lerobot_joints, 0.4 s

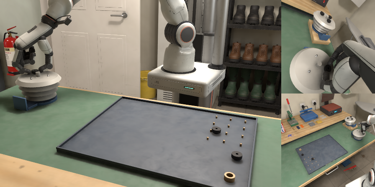R joints 35 20 100 0 27 -17, 622 -361 923, 1 -1 -100, 86 -51 1, 14, tips 26 40 155, 25 89 157, 9 63 99, -14 58 88, -31 57 80. Torso joints 440. Base. Camera 1359 528 1263, -81 -46 -36, -50 87 0
{"j1.pos": 35.4, "j2.pos": 19.6, "j3.pos": 99.8, "j4.pos": 0.0, "j5.pos": 26.7, "j6.pos": -17.1, "grip.pos": 10, "thumb_x.pos": 25.8, "thumb_y.pos": 40.3, "thumb_z.pos": 154.5, "index_x.pos": 24.9, "index_y.pos": 88.8, "index_z.pos": 157.2, "middle_x.pos": 9.3, "middle_y.pos": 62.6, "middle_z.pos": 99.2, "ring_x.pos": -13.6, "ring_y.pos": 58.3, "ring_z.pos": 88.3, "little_x.pos": -30.6, "little_y.pos": 57.4, "little_z.pos": 79.8, "t1.pos": 440.4, "forward.pos": 0.0, "left.pos": 0.0, "turn_left.pos": 0.0}

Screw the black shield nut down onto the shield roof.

{"j1.pos": 35.4, "j2.pos": 19.7, "j3.pos": 99.8, "j4.pos": -0.1, "j5.pos": 26.7, "j6.pos": -17.0, "grip.pos": 4, "thumb_x.pos": 8.1, "thumb_y.pos": 47.0, "thumb_z.pos": 154.6, "index_x.pos": 41.3, "index_y.pos": 82.3, "index_z.pos": 157.3, "middle_x.pos": 9.3, "middle_y.pos": 62.6, "middle_z.pos": 99.3, "ring_x.pos": -13.6, "ring_y.pos": 58.2, "ring_z.pos": 87.6, "little_x.pos": -30.3, "little_y.pos": 57.5, "little_z.pos": 80.0, "t1.pos": 440.4, "forward.pos": 0.0, "left.pos": 0.0, "turn_left.pos": 0.0}
